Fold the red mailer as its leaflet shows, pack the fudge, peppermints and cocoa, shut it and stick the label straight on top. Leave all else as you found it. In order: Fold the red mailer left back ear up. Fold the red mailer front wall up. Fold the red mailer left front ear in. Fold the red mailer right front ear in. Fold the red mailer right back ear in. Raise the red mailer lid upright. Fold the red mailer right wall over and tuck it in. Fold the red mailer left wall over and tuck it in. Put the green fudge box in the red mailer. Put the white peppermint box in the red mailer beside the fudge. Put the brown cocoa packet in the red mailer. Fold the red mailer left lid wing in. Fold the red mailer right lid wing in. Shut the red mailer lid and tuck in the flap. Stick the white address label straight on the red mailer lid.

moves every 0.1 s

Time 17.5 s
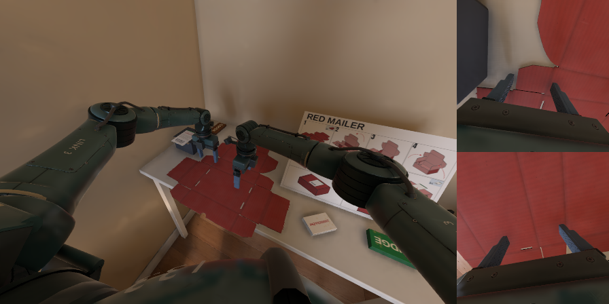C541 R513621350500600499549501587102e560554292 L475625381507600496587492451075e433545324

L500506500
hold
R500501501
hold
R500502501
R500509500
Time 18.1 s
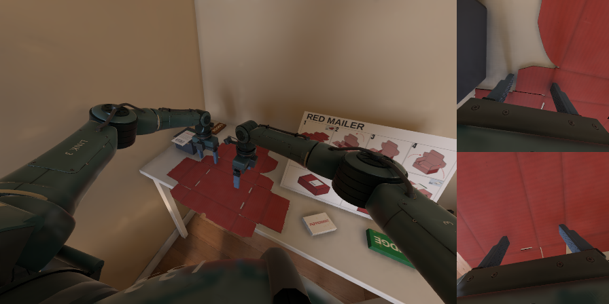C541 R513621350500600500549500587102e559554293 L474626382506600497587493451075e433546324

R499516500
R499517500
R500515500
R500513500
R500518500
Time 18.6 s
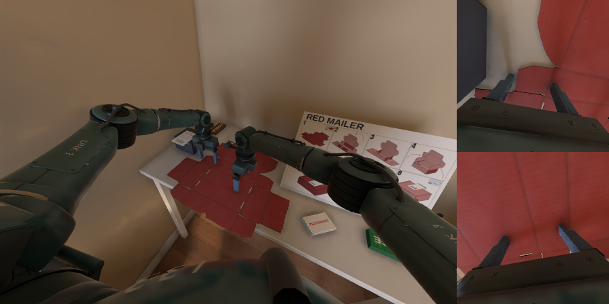C540 R513626351500600501549500587101e558557293 L474626382507600497587493451075e433546325

L502503499
L504502498
L506501498
L506500499
R500518500 L505496500
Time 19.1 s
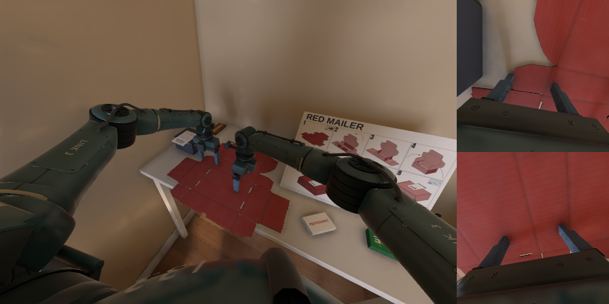C540 R513626351500600500549500587101e558557293 L476626381506600497587493451077e433546325

L505492500
L505491499
L506492499
L506492499
L507492499
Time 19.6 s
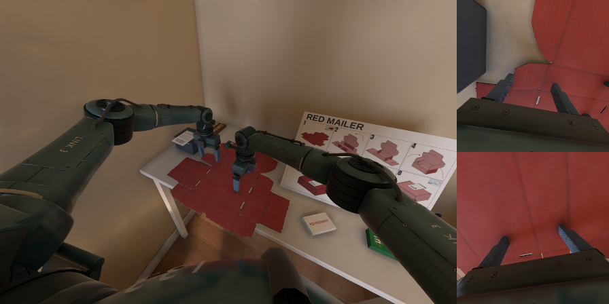C540 R513626351500600500549500587101e558557293 L477621381506600497587493451077e432543325

L507492498
L506495499
L499502503
L492510507
L492518506
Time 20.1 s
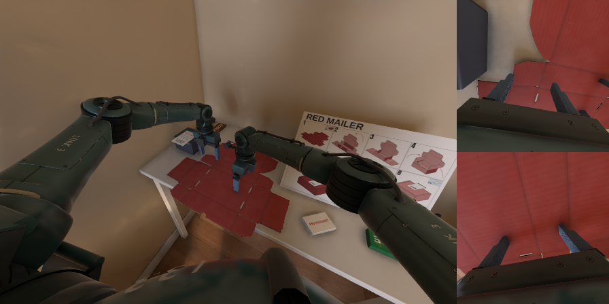C540 R512626351500600500549500587101e557557293 L476619381507600497587493451075e431543325

L497520503
L504508500498500498500
L508494498497500497500
L510486497497500494500e496491500
L512484496496500492479
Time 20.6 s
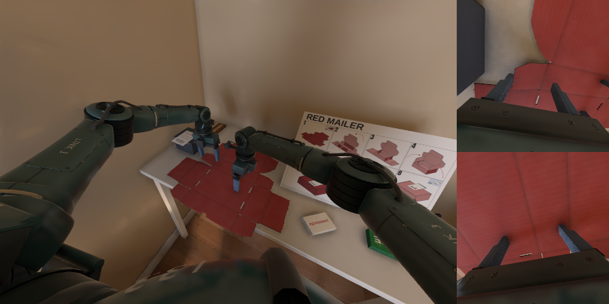C540 R513626351500600500549500587101e558557293 L477620381511599494587487452077e431544325

L516485493495501491500
L521488491494501491468
L521492490495500493500
L521496490496500494472
L520503490496500493500
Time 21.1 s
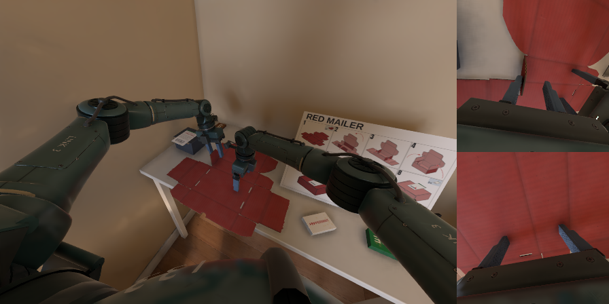C540 R513626351500600500549500587101e557557293 L486613375524596487584472453038e430543324

L520510491494500490500
L515515494494500490500
L511518496495500492500
L508518497497500495500
L505516498498500497500
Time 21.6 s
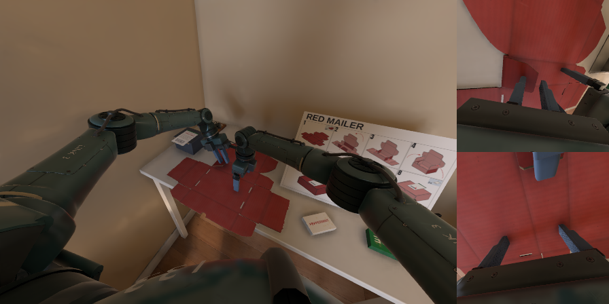C540 R513626351500600500549500587101e557557293 L494619371538590479578456456028e431550324

L502510500
L499502502500500501512e501496501
L490486506503500507500e494481500
L479472509507500512500e489470502
L475468508508502514500e486467499
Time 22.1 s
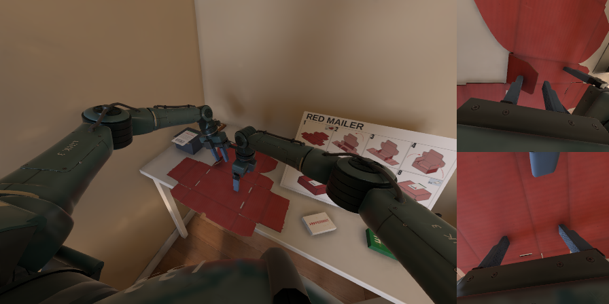C540 R513626351500600500549500587101e557557293 L490615372531594483582465454040e429544324

L476472504508505513535e487471497
L481484496506511508500e485479495
L485497489504515504500
L487503486503517501500
L488504485503518501500
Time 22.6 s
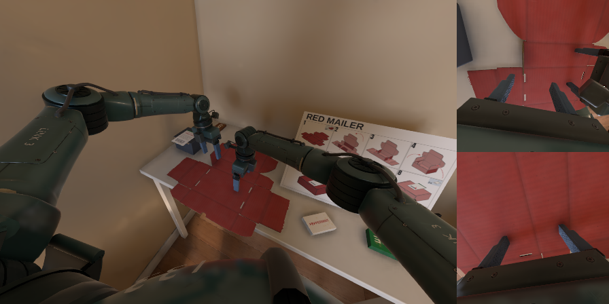C540 R513626351500600500549500587101e557557293 L480606368515598491573483434075e420535322

L488504485503518501500
L489505485503518500500
L489505485503518500500
L488504485503518501500
L489504485502517501500
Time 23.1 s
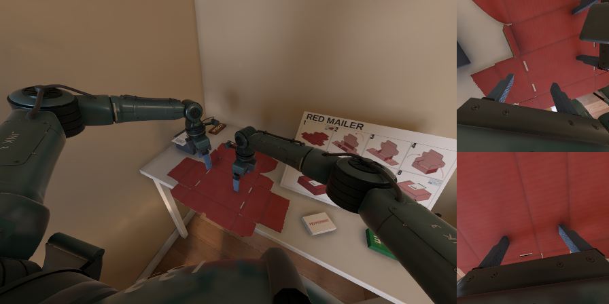C540 R513626351500600500549500587101e557557293 L473608359511599494546489412075e410534318

L491505484502517501500e487497493
L493506483503518501500e488496493
L495506482503518501500
L497508480503517501500
L500508480503517501500
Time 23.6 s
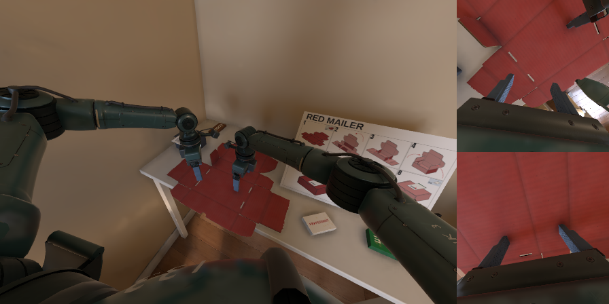C540 R513626351500600500549500587101e557557293 L470610348508600497514496401075e403534314

L501508479503518501500
L501509478503517501500
L501509478503517501500
L501509478503518502500
L501509479503517502500e499498499
